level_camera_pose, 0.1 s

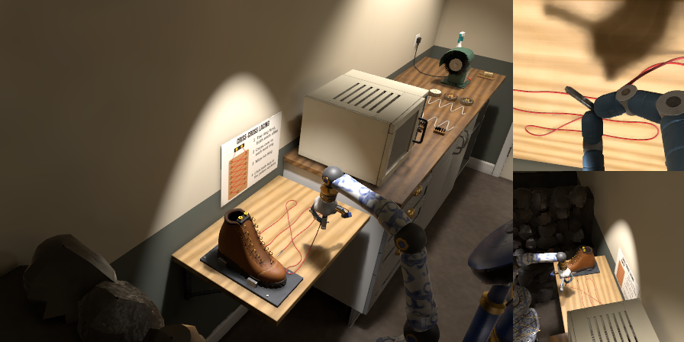R 299 1097 1341, -1 98 18, -92 6 -40, 60, tips 0 -97 135, 8 0 131, -9 -1 132. Base. Camera 2038, 3 54 84, 100 -5 0
R575774585499598518408506460060t500500500i500500500m500500500 B500500500

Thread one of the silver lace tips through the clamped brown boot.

R570770581490598518401490495044i494500497m506500497
